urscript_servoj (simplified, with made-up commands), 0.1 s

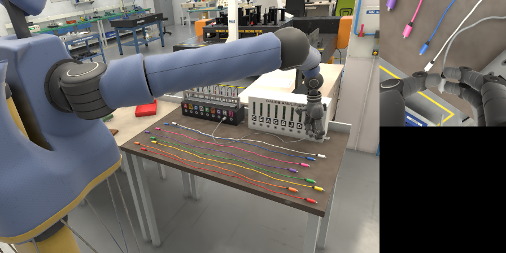R joints 99 49 -123 64 -73 9 70, 852 -680 83, -5 -14 -99, 82 56 -12, 3, tips 0 -14 159, 15 10 159, -15 13 161. Torso joints 784. Base. Camera -346 -898 779, 70 55 -47, 57 -81 -10
servoj([1.7302, 0.8635, -2.1530, 1.1178, -1.2766, 0.1623, 1.2294])
rq_move(250)
set_thumb([0.000, -0.014, 0.159])
set_index([0.015, 0.010, 0.159])
set_middle([-0.015, 0.013, 0.161])
set_torso([0.784])
set_base([0.000, 0.000, 0.0000])

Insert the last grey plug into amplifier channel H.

servoj([1.7464, 0.8924, -2.1562, 1.1841, -1.2314, 0.1370, 1.1065])
rq_move(255)
set_thumb([0.000, 0.010, 0.142])
set_index([0.015, -0.007, 0.148])
set_middle([-0.015, -0.009, 0.147])
set_base([0.000, 0.000, 0.0001])
